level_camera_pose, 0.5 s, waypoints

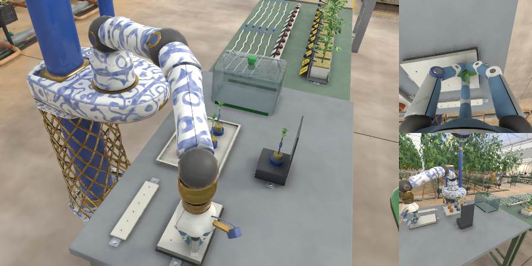R 6 677 401, -1 100 0, -87 -1 -49, 2, tips 0 -9 146, 8 5 145, -8 5 145. Base. Camera 719, 2 65 76, 100 -3 0
R502669350499600500413499451002t500500500i500500500m500500500 B500500500

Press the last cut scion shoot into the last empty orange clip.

R501670350499600500413499450001t500501500i499499499m502499499
